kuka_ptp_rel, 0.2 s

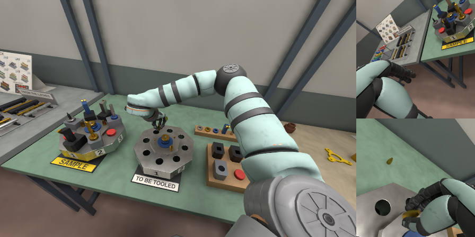R joints 109 58 -103 104 -140 117 -81, 521 -247 980, 1 -1 -100, 30 -95 1, 8, tips 13 29 104, 21 50 105, 5 51 105. L joints 141 127 -77 141 153 -118 86, 270 330 1201, 0 0 -100, -100 0 0, 81, tips 13 10 103, 18 -89 104, 3 -90 105. Torso joints 231. Base. Head -36 31. Camera 140 -52 1368, 62 -50 -61, -58 -81 8

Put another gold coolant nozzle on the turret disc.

R: PTP_REL {A1 0.11, A2 -2.50, A3 0.60, A4 2.83, A5 0.21, A6 1.99, A7 4.03}
R: GRIP(0.0)
L: PTP_REL {A1 -0.01, A2 -0.07, A3 0.03, A4 0.01, A5 0.02, A6 -0.01, A7 0.08}
